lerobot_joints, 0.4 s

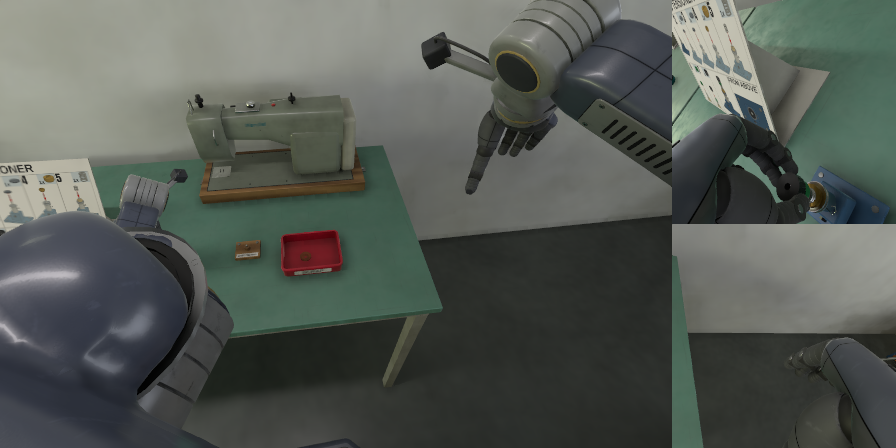R joints -1 106 -82 72 67 -92 71, 538 82 444, 0 0 -100, 100 0 0, 96, tips 15 -12 123, 21 106 124, 4 106 125, -13 107 122, -28 104 102. L joints -71 -42 111 82 7 -81 62, 227 685 136, 0 0 -100, 20 -98 0, 17, tips 21 -31 124, 24 -64 125, 5 -62 124, -10 -40 60, -21 -40 55. Torso joints 692. Camera 96 47 750, 53 38 -76, 58 -82 0
{"right_j1.pos": -1.1, "right_j2.pos": 105.9, "right_j3.pos": -81.6, "right_j4.pos": 72.2, "right_j5.pos": 67.1, "right_j6.pos": -91.7, "right_j7.pos": 71.3, "right_grip.pos": 100, "right_thumb_x.pos": 14.9, "right_thumb_y.pos": -12.0, "right_thumb_z.pos": 123.1, "right_index_x.pos": 21.1, "right_index_y.pos": 105.6, "right_index_z.pos": 124.2, "right_middle_x.pos": 3.9, "right_middle_y.pos": 106.3, "right_middle_z.pos": 125.3, "right_ring_x.pos": -12.5, "right_ring_y.pos": 106.7, "right_ring_z.pos": 121.6, "right_little_x.pos": -28.2, "right_little_y.pos": 104.3, "right_little_z.pos": 102.2, "left_j1.pos": -71.2, "left_j2.pos": -42.5, "left_j3.pos": 111.2, "left_j4.pos": 82.3, "left_j5.pos": 6.9, "left_j6.pos": -80.5, "left_j7.pos": 62.2, "left_grip.pos": 18, "left_thumb_x.pos": 20.7, "left_thumb_y.pos": -30.9, "left_thumb_z.pos": 123.8, "left_index_x.pos": 23.5, "left_index_y.pos": -64.0, "left_index_z.pos": 125.0, "left_middle_x.pos": 5.4, "left_middle_y.pos": -61.8, "left_middle_z.pos": 124.0, "left_ring_x.pos": -9.6, "left_ring_y.pos": -40.1, "left_ring_z.pos": 60.5, "left_little_x.pos": -20.7, "left_little_y.pos": -39.9, "left_little_z.pos": 54.7, "t1.pos": 691.7}

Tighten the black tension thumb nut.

{"right_j1.pos": -1.2, "right_j2.pos": 105.9, "right_j3.pos": -81.7, "right_j4.pos": 72.0, "right_j5.pos": 67.1, "right_j6.pos": -91.7, "right_j7.pos": 71.3, "right_grip.pos": 100, "right_thumb_x.pos": 14.9, "right_thumb_y.pos": -12.0, "right_thumb_z.pos": 123.1, "right_index_x.pos": 21.1, "right_index_y.pos": 105.6, "right_index_z.pos": 124.3, "right_middle_x.pos": 3.9, "right_middle_y.pos": 106.3, "right_middle_z.pos": 125.3, "right_ring_x.pos": -12.6, "right_ring_y.pos": 106.7, "right_ring_z.pos": 121.6, "right_little_x.pos": -28.2, "right_little_y.pos": 104.3, "right_little_z.pos": 102.2, "left_j1.pos": -56.7, "left_j2.pos": -48.4, "left_j3.pos": 104.2, "left_j4.pos": 80.8, "left_j5.pos": 43.7, "left_j6.pos": -57.9, "left_j7.pos": 4.9, "left_grip.pos": 0, "left_thumb_x.pos": 11.7, "left_thumb_y.pos": -43.8, "left_thumb_z.pos": 119.7, "left_index_x.pos": 22.4, "left_index_y.pos": -56.1, "left_index_z.pos": 122.7, "left_middle_x.pos": 5.8, "left_middle_y.pos": -57.2, "left_middle_z.pos": 122.2, "left_ring_x.pos": -9.6, "left_ring_y.pos": -41.0, "left_ring_z.pos": 56.7, "left_little_x.pos": -21.0, "left_little_y.pos": -40.6, "left_little_z.pos": 52.0, "t1.pos": 691.4}
